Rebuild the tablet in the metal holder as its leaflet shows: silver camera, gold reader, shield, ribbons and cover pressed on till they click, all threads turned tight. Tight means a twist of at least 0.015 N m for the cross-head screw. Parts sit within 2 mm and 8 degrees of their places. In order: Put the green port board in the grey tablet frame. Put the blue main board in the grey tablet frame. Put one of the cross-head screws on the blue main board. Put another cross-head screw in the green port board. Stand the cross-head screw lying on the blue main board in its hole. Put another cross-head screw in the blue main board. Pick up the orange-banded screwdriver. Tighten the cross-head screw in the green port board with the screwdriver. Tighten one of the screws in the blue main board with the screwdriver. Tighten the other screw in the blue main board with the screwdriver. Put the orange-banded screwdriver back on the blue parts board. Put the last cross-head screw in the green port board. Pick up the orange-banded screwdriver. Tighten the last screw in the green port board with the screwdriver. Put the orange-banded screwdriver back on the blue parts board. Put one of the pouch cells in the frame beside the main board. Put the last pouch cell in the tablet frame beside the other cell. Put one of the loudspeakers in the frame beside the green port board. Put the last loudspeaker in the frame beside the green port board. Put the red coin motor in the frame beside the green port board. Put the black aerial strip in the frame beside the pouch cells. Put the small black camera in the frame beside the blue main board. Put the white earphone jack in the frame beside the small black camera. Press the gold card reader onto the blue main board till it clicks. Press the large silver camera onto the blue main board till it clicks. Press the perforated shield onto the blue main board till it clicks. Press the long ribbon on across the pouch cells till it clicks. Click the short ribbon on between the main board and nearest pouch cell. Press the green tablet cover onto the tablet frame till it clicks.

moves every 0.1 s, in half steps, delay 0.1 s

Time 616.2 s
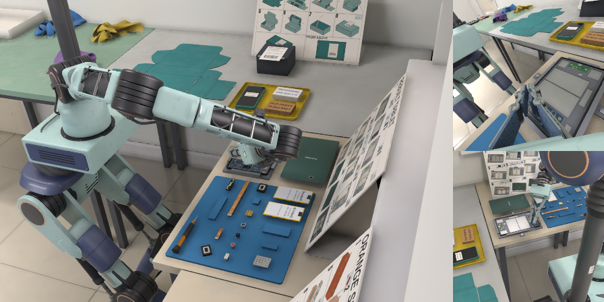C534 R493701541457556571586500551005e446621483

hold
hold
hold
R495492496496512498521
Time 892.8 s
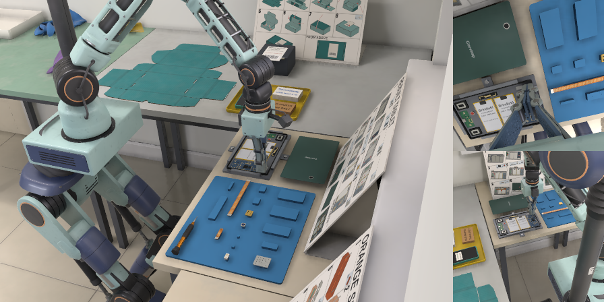C534 R510705529501600500463501407000e454581570

hold
hold
R498488495500500500519
R496478489
R492476471
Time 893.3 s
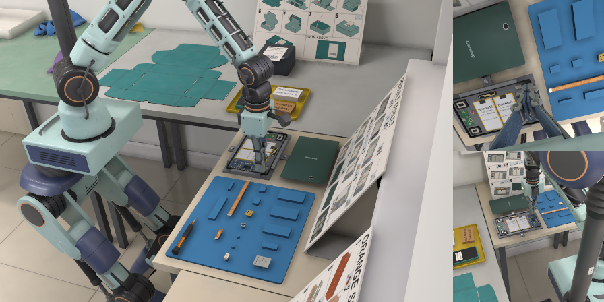C534 R510702527501600500463501407005e453580569

R485480448
R477486429
R474488416
R471492408
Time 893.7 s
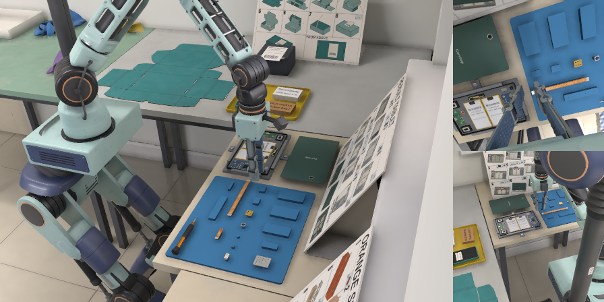C534 R505699513501600500463501407025e452577561

R470494406e510506456
R470496406
R469498407
R468498402
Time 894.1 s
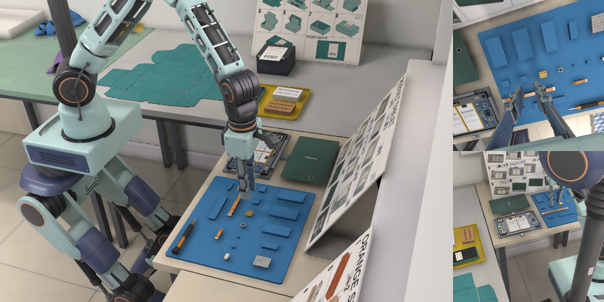C534 R498698492501600500463501407025e454579550

R470500406
R470502406
R469504407e512522448
R469504407497500501500e512524448
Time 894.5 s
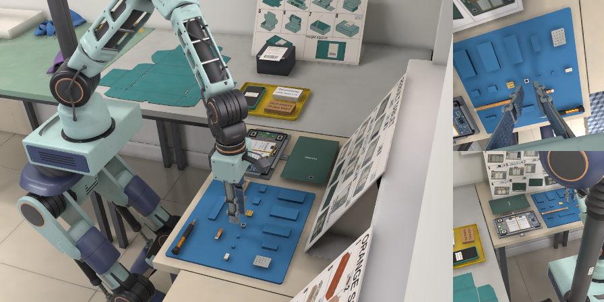C534 R491698471501600500463501407025e456582537

R472506415e507522445
R478508427e504520451
R482510440e504520460
R487510458
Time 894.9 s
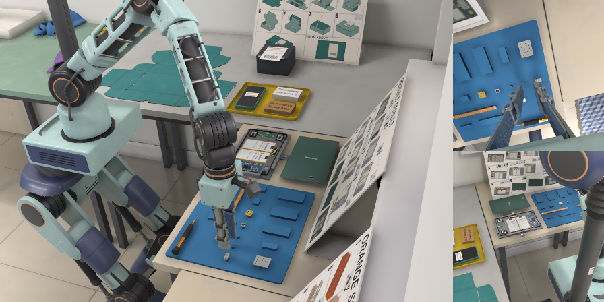C534 R486700455501600500463500407025e458587526

R491510473
R495508487
hold
hold
